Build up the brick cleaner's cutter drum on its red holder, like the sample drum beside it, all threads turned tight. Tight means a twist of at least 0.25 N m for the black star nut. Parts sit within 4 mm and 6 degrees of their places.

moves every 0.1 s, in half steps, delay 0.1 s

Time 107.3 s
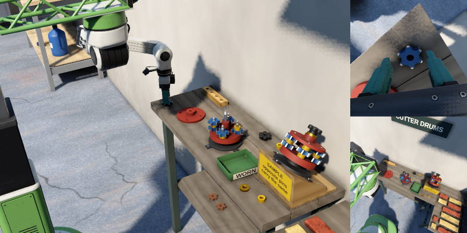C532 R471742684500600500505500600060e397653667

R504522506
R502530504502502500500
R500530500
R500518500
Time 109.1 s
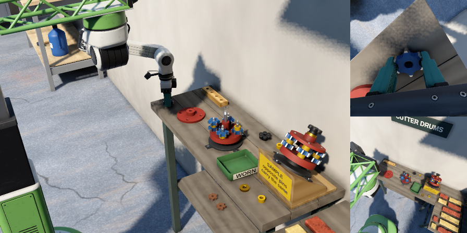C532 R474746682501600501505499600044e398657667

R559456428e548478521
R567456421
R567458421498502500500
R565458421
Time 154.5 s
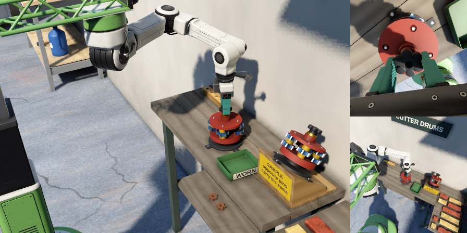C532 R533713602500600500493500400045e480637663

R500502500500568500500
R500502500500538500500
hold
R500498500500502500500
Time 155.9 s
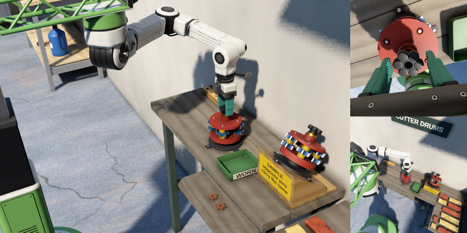C532 R532713602500600500540500408060e479639663

R500500500500396500500
R500498500500396500500
R500498500500396500500e498510500
R500500500500394500500
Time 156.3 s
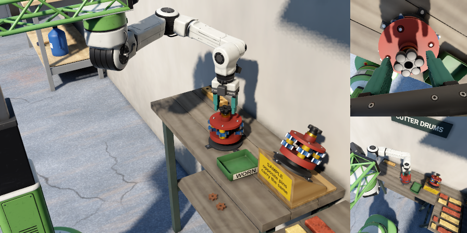C532 R532713602500600500593500463060e479640663

R500500500500394500500e498508500
R500500500500396500500
R500500500502396500500e500508500
R498500500500396500500
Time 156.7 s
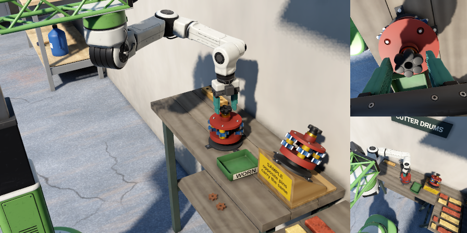C532 R533713602500600500592500540060e479642663

R500498498500396500500e500506500
R500498498500396500500
R500500498500396500500
R500500500500396500500e498510500
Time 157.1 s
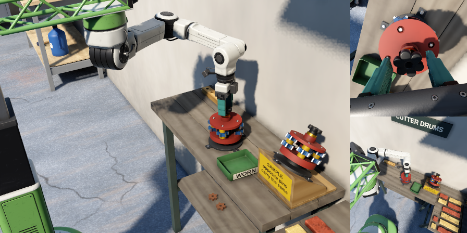C532 R533713602500600500538500593060e478644663

R500500500500396500500
R500500500500396500500
R500500500500394500500e496516500
R500498500500394500500
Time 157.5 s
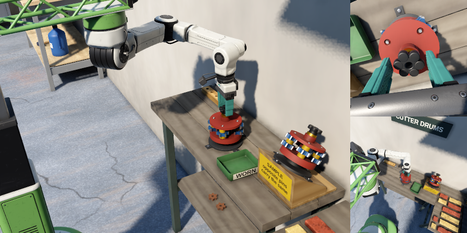C532 R533713602500600500461500592060e478648663

R500498500500396500500e496514500
R498500500500396500500
R500500500500398500474e500510498
R500500500500414500500
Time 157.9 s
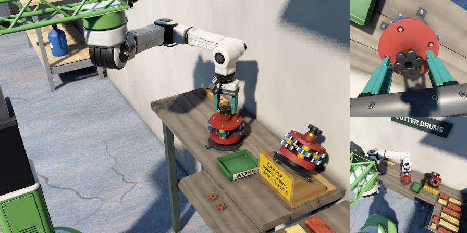C532 R533713602500600500407500538060e477651663

R500498500500434500500
R498498500500462500500
R500500500500486500500
hold
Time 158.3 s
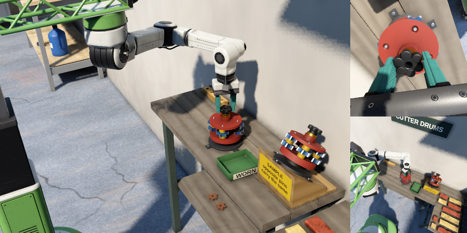C532 R533713602500600500401500489046e477653663

hold
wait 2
R500500500500544500500
R500500500500588500500e502484502
R500500500500604500500
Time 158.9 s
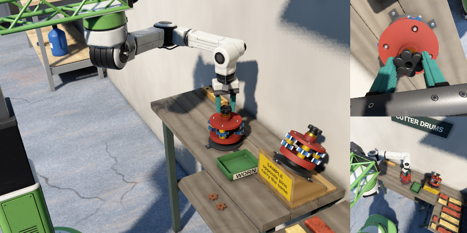C532 R533713602500600500400500500045e477653663

R500500500500604500500e504478502
R500500500500604500500
R500500500500604500500
R500500500500604500500e502482502
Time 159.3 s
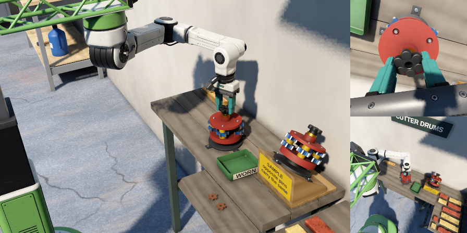C532 R533713602500600500429500570045e478649663

R500500500500606500500
R500500500500606500500
R500500500500604500500e502488500
R500500500500604500500
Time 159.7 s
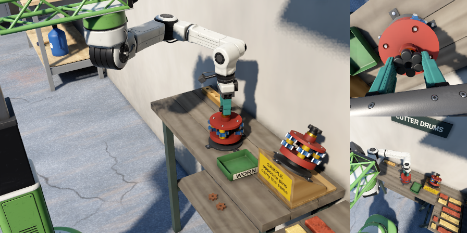C532 R533713602500600500499500600045e478646663

R500500500500604500500e502488500
R500500500500604500500
R500500500500604500500e502488500
R500500500500606500500
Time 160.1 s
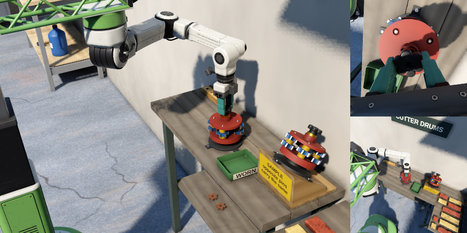C532 R533713602500600500570500572045e478643663

R500500500500606500500e502488500
R500500500500604500500
R500500500500604500500e502488500
R500500500500604500500
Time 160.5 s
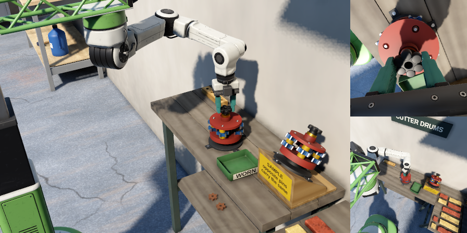C532 R533713602500600500600500501045e479641663

R500500500500604500500
R500500500500606500500e504488498
R500500500500606500500
R500500500500604500500
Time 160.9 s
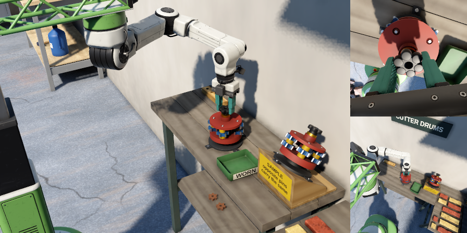C532 R533713602500600500572500430045e479639663

R498500500500604500500e500492500
R498500500500604500500
R498500500500602500515
R500500500500588500500e502492500
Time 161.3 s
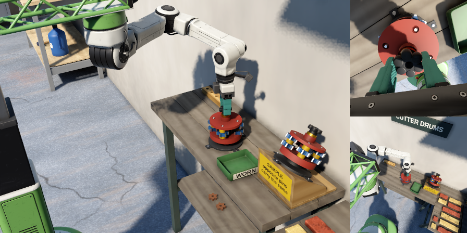C532 R533713602500600500502500400045e480637663

R500500500500568500500
R500500500500538500500
hold
hold
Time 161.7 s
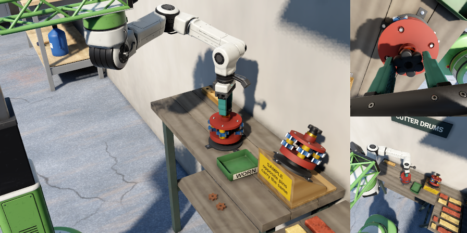C532 R533713602500600500453500412058e480637663

hold
hold
hold
R498500500500458500500
R498500500500414500500
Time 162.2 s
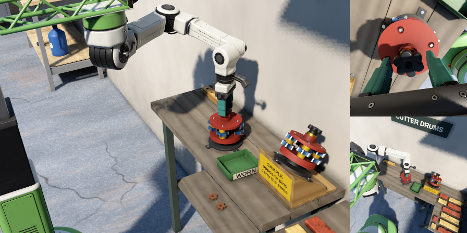C532 R533713602500600500457500410060e480637663

R500498500500398500500e500502500
R500498500500396500500
R500498500500396500500
R500500500500396500500e502504498
